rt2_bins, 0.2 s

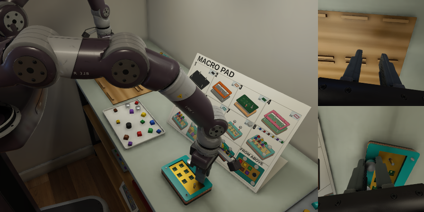R 567 -271 43, -1 0 -100, -80 -60 0, 21. L 365 441 120, -1 -1 -100, -15 99 0, 36. Base. Camera 321 -674 683, 20 75 -63, 96 -27 -1

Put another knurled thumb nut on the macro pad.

0 128 128 128 126 128 40 210 128 128 128 128 128 128 158 128 128 128
